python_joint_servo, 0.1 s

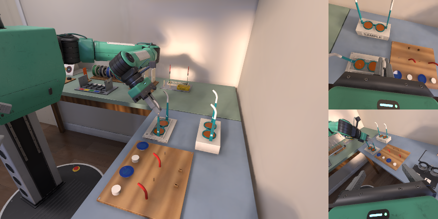R joints 30 49 3 141 -89 83 7, 434 -204 266, 44 73 -53, 84 -55 -5, 110. L joints 82 48 -81 128 -133 93 85, 575 193 139, 64 10 -76, 16 -99 0, 6. Torso joints 543. Base. Camera 839 -321 456, -37 80 -48, 90 43 2
right.servo_j([0.532, 0.862, 0.049, 2.458, -1.555, 1.444, 0.115])
right.gripper.move(0.110)
left.servo_j([1.427, 0.830, -1.419, 2.227, -2.328, 1.621, 1.491])
left.gripper.move(0.006)
torso.move(0.543)
base.move(0.000, 0.000, 0.000)

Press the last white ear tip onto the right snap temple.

left.servo_j([1.423, 0.831, -1.422, 2.227, -2.333, 1.618, 1.492])
left.gripper.move(0.000)
